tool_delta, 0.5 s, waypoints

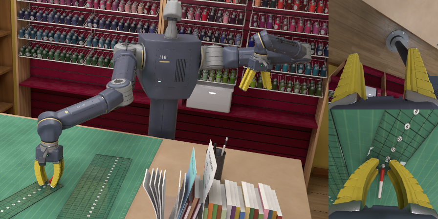R -369 916 1555, -1 100 -5, -99 0 15, 24. L 490 648 2103, 0 100 0, -93 0 -38, 110. Camera 927, 3 35 94, 100 -8 0

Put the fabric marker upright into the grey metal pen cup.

R500500504500500500485 L500500500
